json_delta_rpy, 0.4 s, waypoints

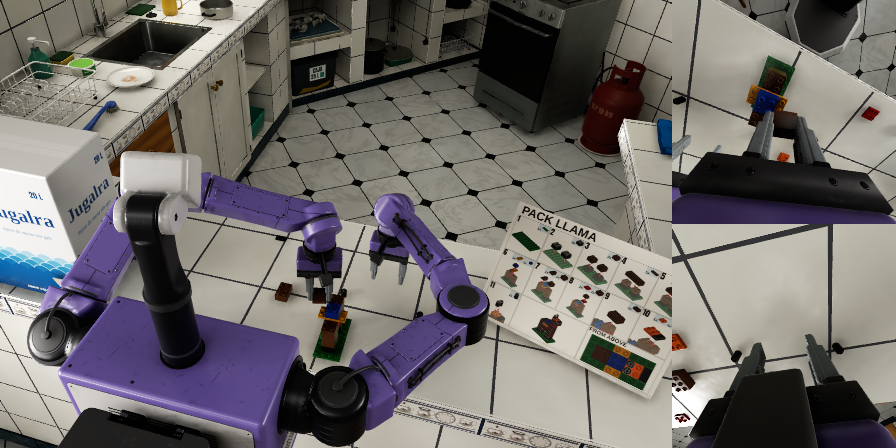R 590 -240 72, 0 0 -100, -1 -100 0, 58. L 417 -113 148, 1 1 -100, -25 97 0, 30. Base. Camera -413 -363 1084, 74 19 -65, 26 -96 2

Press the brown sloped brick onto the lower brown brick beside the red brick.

{"right": {"position": {"x": 0.2, "y": 0.3, "z": 0.0}}, "left": {"position": {"x": -34.7, "y": -33.3, "z": -8.1}, "rotation": {"roll": -0.3, "pitch": 0.4, "yaw": -13.0}, "grip": 0.00}}
